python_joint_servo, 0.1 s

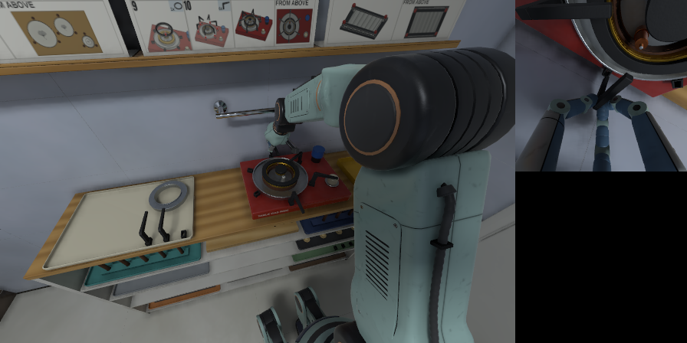R joints 11 13 97 5 25 -95, 593 -111 142, 54 -9 -84, 17 99 0, 2, tips 0 -14 146, 5 5 144, -4 5 144. Torso joints 151. Base. Head -23 45. Camera 58 179 584, 65 -27 -71, -39 -92 0
arm.servo_j([0.191, 0.230, 1.699, 0.092, 0.439, -1.651])
arm.gripper.move(0.002)
arm.move_thumb(0.000, -0.014, 0.146)
arm.move_index(0.005, 0.005, 0.144)
arm.move_middle(-0.004, 0.005, 0.144)
torso.move(0.151)
base.move(0.000, 0.000, 0.000)
head.move(-0.395, 0.784)

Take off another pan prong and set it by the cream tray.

arm.servo_j([0.154, 0.165, 1.755, 0.002, 0.422, -1.552])
arm.gripper.move(0.000)
arm.move_thumb(0.000, 0.004, 0.137)
arm.move_index(-0.008, -0.004, 0.134)
arm.move_middle(0.010, -0.006, 0.133)
head.move(-0.394, 0.784)
